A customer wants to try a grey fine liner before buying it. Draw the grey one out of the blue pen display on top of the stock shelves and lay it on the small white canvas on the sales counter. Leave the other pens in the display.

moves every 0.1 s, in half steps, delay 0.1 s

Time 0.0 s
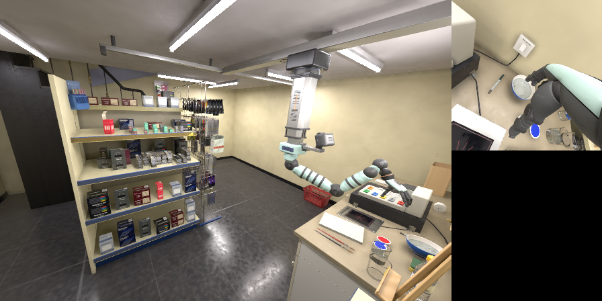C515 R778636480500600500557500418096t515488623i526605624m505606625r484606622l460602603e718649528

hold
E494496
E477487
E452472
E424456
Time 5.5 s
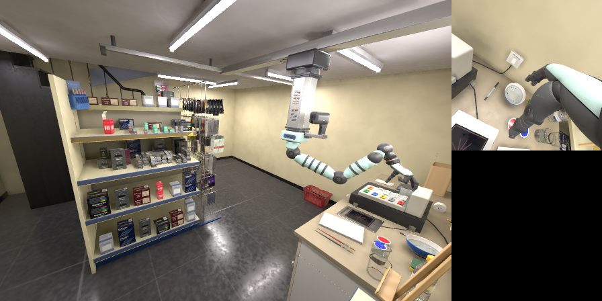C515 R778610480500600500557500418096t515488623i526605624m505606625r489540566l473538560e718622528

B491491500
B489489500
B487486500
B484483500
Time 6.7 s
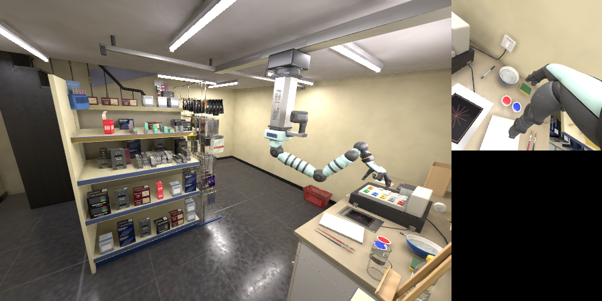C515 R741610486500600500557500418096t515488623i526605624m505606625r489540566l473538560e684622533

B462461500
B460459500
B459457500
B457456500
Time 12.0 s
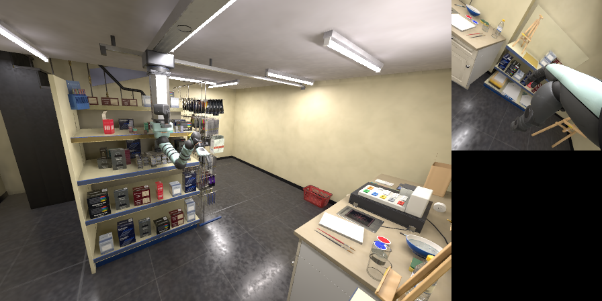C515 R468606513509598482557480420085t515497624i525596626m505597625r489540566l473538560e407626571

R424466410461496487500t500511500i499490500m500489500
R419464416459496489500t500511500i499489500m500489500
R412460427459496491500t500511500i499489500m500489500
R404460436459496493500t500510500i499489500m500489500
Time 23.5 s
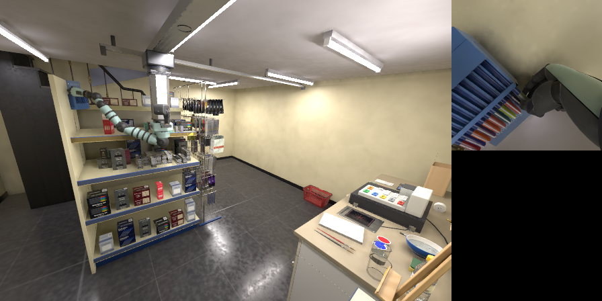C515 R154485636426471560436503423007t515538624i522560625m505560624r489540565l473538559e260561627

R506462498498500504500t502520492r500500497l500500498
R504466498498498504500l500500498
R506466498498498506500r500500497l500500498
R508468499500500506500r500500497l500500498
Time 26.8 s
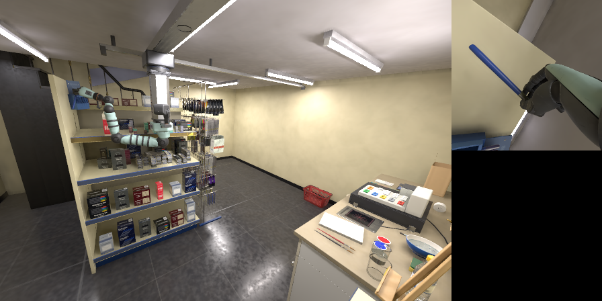C515 R193491599407492535471462412006t515539623i522560625m505560624r488542556l472539551e260586604

R555566441480478504500
R555568439482478503500
R555568437482478503500
R555566437484478503500
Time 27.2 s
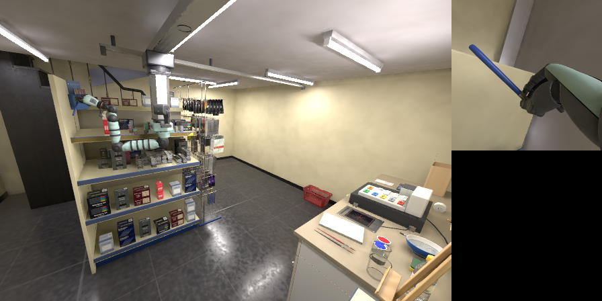C515 R206508584402494518488447416006t515539623i522560625m505560624r488542556l472539551e262605598

R555566437486478501500
R555566437488478501500
R555564435492478501500
R555566435494476498500
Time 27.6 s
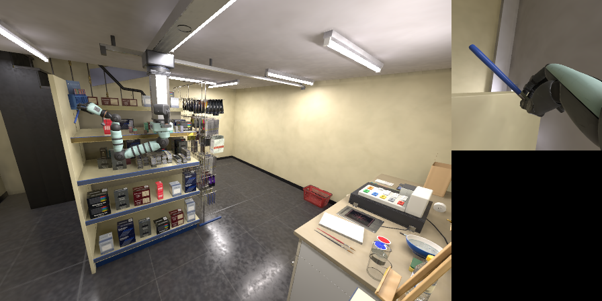C515 R217521571400493505500438421006t515539623i522560625m505560624r488542556l472539551e269622593

R553566436494476496500
R553566436496478494500
R555564437497478492500
R555564439499478492500
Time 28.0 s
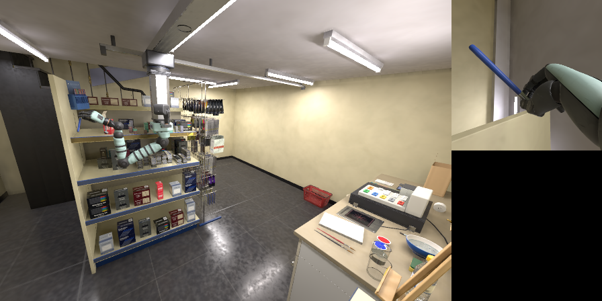C515 R231537555401495486514434426006t515539623i522560625m505560624r488542556l472539551e278636590

R555566439499478492500
R555566437501478490500
R555566439503480490500t503518493m500491496r500501500l500501500
R555566441503480488500
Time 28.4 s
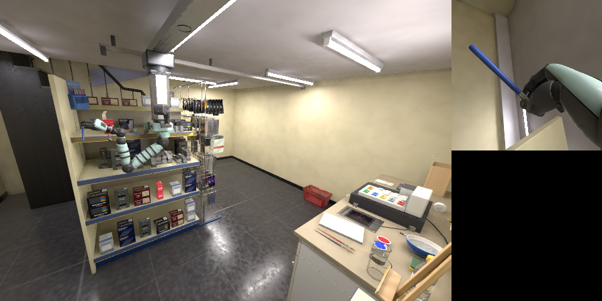C515 R243551541405501470521433429006t515539623i522560625m505560624r488542556l472539551e287647588

R557566441505480488500
R556566443507480487500
R558568443507480485500
R556568445507482483500
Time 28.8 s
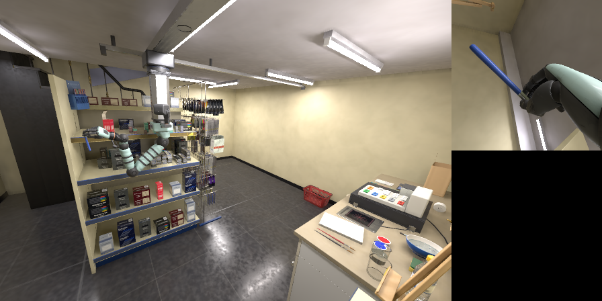C515 R256566528411511457526433430006t515539623i522560625m505560624r488543556l472540551e297656587

R558568443509482483500
R558568445511482485500
R556568445513484485500
R556570445513484483500
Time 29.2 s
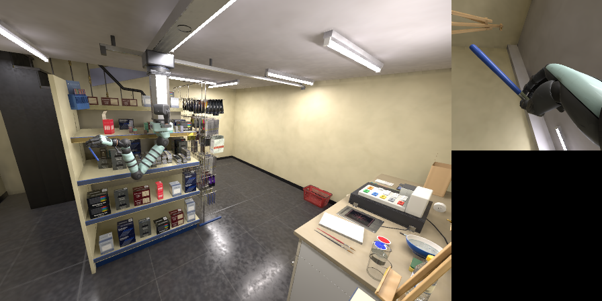C515 R269582516419524446527434430006t515539623i522560625m505560624r488543556l472540551e306662587

R558570445513484483500
R556570445513484483500
R556570443515484483500
R556570445515486483500
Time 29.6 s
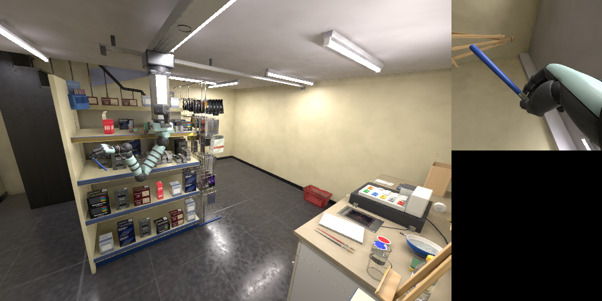C515 R282598504430539440528438427006t515539623i522560625m505560624r488543556l472540551e315666586

R556570445514486481500
R558570445516486481500
R554568445516486481500
R556570445516486481500
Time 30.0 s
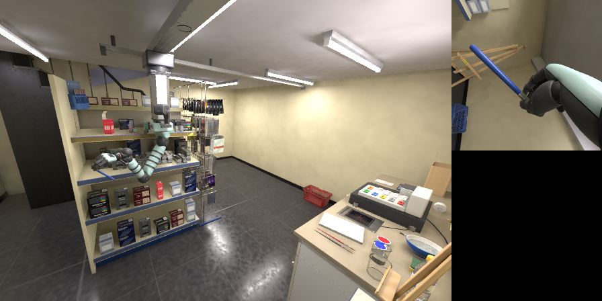C515 R294614492443555439527443422006t515539623i522560625m505560624r488543556l472540551e321668585

R554570443516488481500
R555570441514488481500
R556570443514488479500
R556570445516488477500
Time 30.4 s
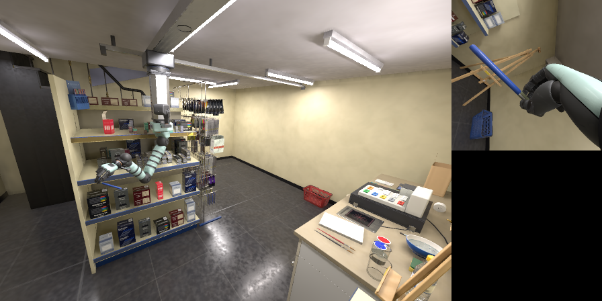C515 R305628482456568442527448419006t515539623i522560625m505560624r488543556l472540551e326667582

R554566443516488475500
R552564446516488475500
R546558454514490477500
R537546465510492479500
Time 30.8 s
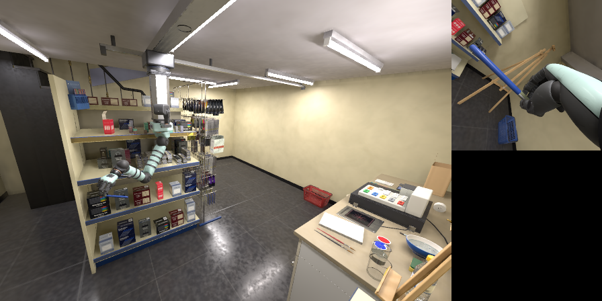C515 R319645468477583449525454415006t515539623i522560625m505560624r488543556l472540551e327664578

R522526480
R507506493502498496500
hold
hold
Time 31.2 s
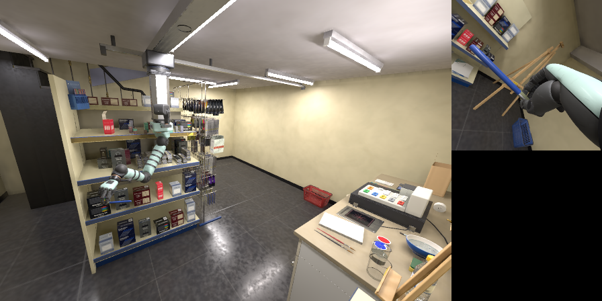C515 R325652463487587452524456413006t515539623i522560625m505560624r488543556l472540551e328662575

R500502502 E502501
E515509
E540523
E572541
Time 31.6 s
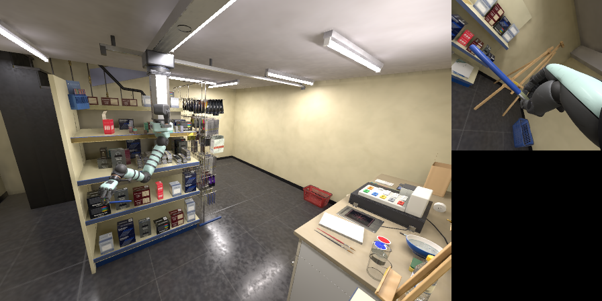C515 R325652464487587453524456413006t515539623i522560625m505560624r488543556l472540551e328662575

E603559
E628573
E645582
E652586
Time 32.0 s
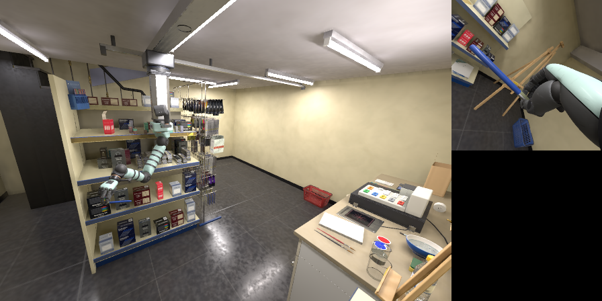C515 R325652464487587453524456413006t515539623i522560625m505560624r488543556l472540551e328662575

E648584
E633576
E609562
E578544
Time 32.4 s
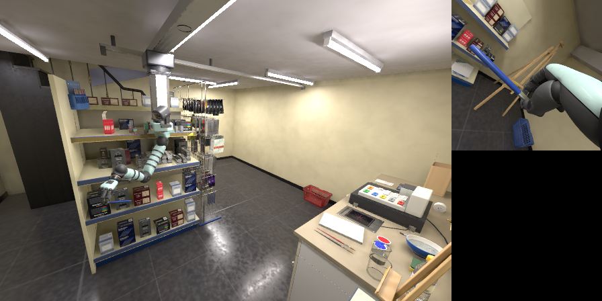C515 R325652464487587453524456413006t515539623i522560625m505560624r488543556l472540551e328662575

hold
Rt501518493
hold
hold
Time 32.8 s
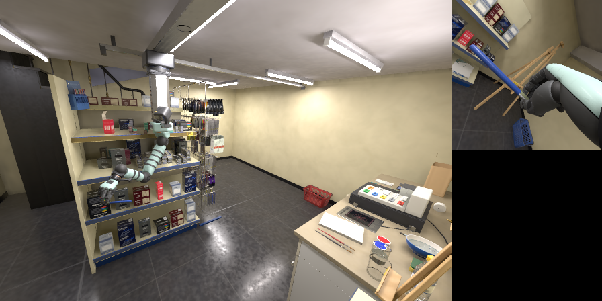C515 R325652464487587453524456413006t515539623i522560625m505560624r488543556l472540551e328662575

hold
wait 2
B501500501
B503499503
B508499507
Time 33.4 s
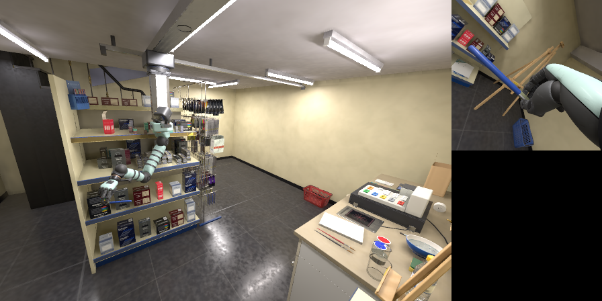C515 R326652463487587453524456413006t515539623i522560625m505560624r488543556l472540551e328662575

B514498511
B519497516
B524495521
B528495525
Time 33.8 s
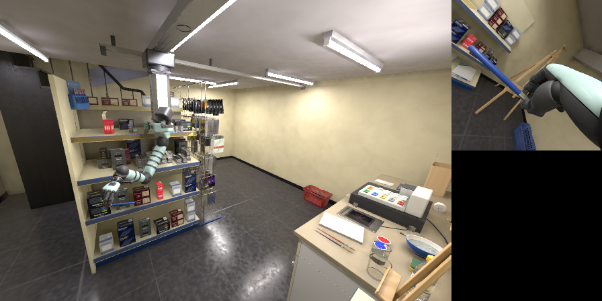C515 R335652456489587452528456414006t515539623i522560625m505560624r488543556l472540551e332662570

B533495529
R500500500 B538494533
B542493536
B546493540
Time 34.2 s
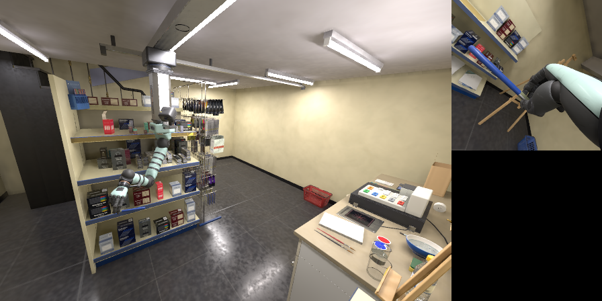C515 R359652442494587451536456417006t515539623i522560625m505560624r488543556l472540551e344662555

B550493544
B554492547
B557491549
B560491552
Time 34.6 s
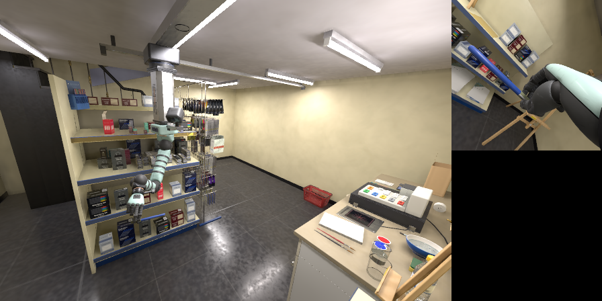C515 R396652425500587451547456423006t515539623i522560625m505560624r488543556l472540551e365662536

B563491554
B565491557
B567491559
Rt503518493m500490496 B569491560
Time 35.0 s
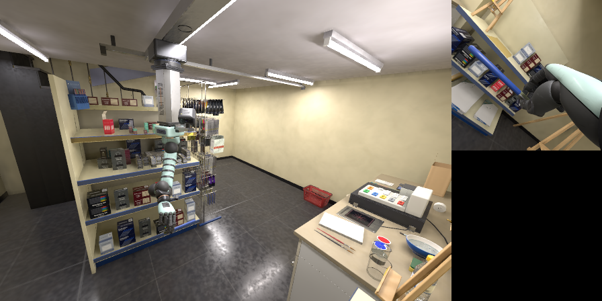C515 R438652412507587451557456431006t515539623i522560625m505560624r488543556l472540551e395662516

B571491561
B572490562
B573490563
B573490564
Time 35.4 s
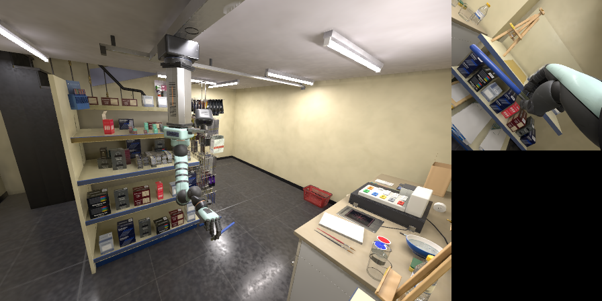C515 R500652406517587454571457444006t515539623i522560625m505559624r488543556l472540551e432662499

B573491563
B573491563
B572491562
B570490561
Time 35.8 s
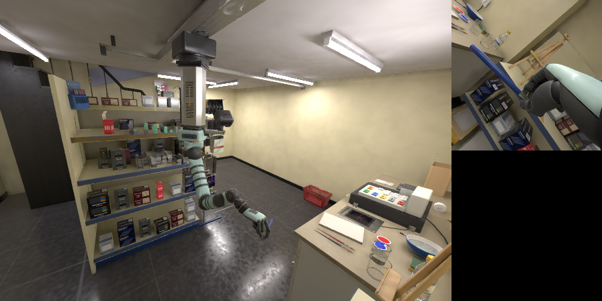C515 R558652411526587458580457459006t515539623i522560625m505559624r488543556l472540551e473662489

B569490560
B567491558
B565491557
B562491555
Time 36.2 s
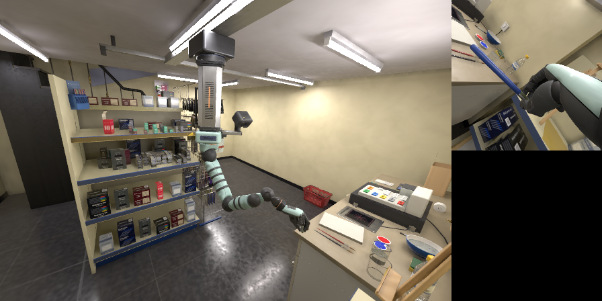C515 R610652427533587464586456474006t515539623i522560625m505559624r488543556l472540551e512662488

B560492552
B557492549
B553492546
B549492543
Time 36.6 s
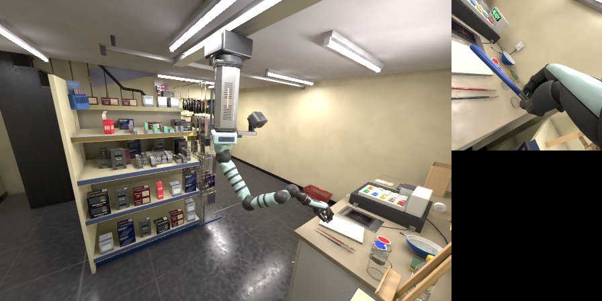C515 R652652447538587470589457488006t515539623i522560625m505559624r488543556l472540551e547662493

B545493539
B541494536
B537494532
B532494528
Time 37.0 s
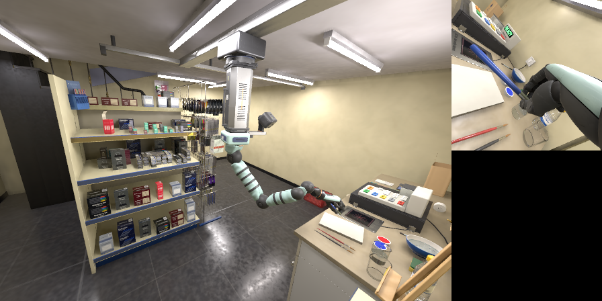C515 R681652467542587474590457499006t515539623i522560625m505559624r488543556l472540551e572662500

B527495524
B523496520
B518497516
B513498511
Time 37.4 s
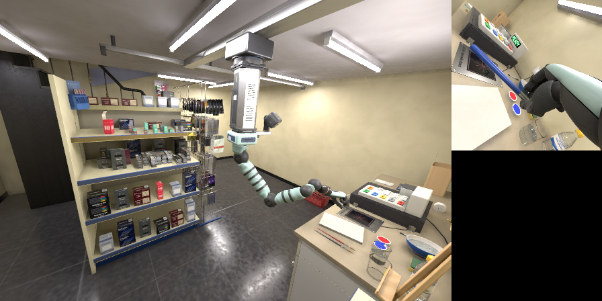C515 R698652480544587477590456505006t515539623i522560625m505559624r488543556l472540551e588662506

B507499506
hold
hold
hold
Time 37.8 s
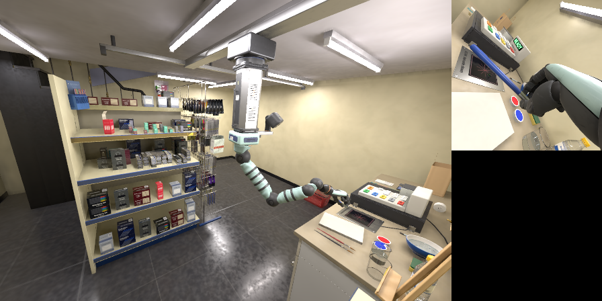C515 R701652483544587478590457507006t515539623i522560625m505559624r488543556l472540551e592662508

hold
R502502499
R510518489498500508500
R519540477497502518500
R527556470496504525500
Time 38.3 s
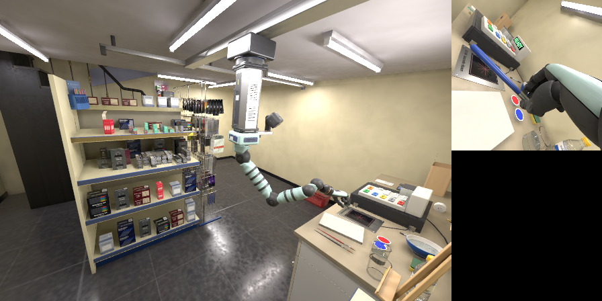C515 R702654482542588478591459507006t515539623i522560625m505559624r488543556l472540551e593662508

R527570468494504529500
R525578471493504532500
R522582478495504531500
R517574485495504526500
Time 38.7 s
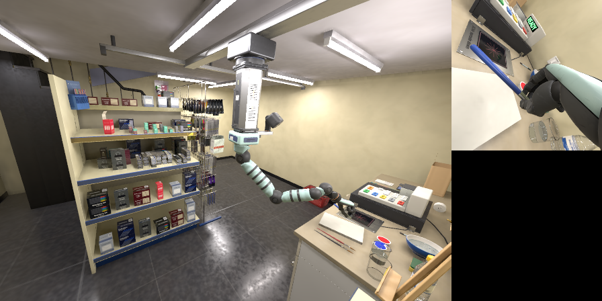C515 R707669476521594474598479506006t515539623i522560625m505559624r488543556l472540551e599656508

R508566490493504520500
R504552495495502512500
R502542496
R502532496
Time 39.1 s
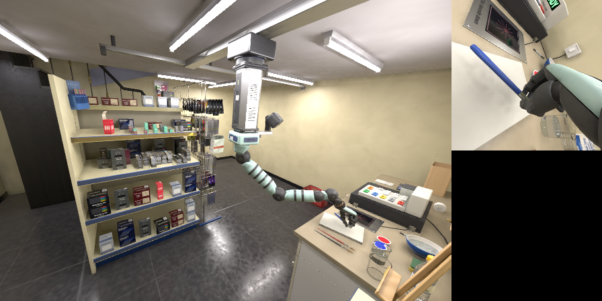C515 R708683473506595470600495504006t515539623i522560625m505559624r488543556l472540551e603653512

R500526500
R500518500
R500514500
hold
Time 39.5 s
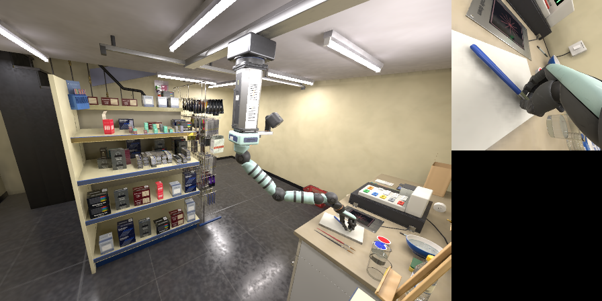C515 R709689473506595470600495504006t515539623i522560625m505559624r488543556l472540551e603654512

hold
hold
R500500500
Rt501513495i500492497m500493496
Rt500505499i500497499m500497499
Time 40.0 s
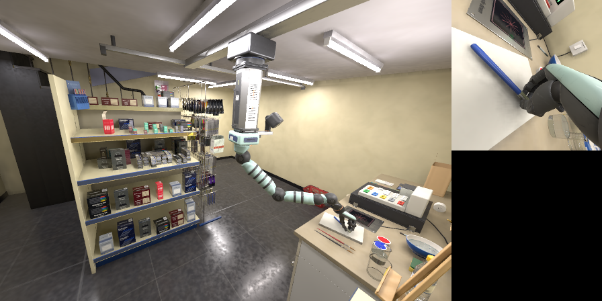C515 R709690473506595470600495504006t515539623i522560625m505559624r488543556l472540551e602654512

Rt500499500i500501500m500501500
hold
Rt500500499i500501500m500501500
Rt500500499i500501500m500501500
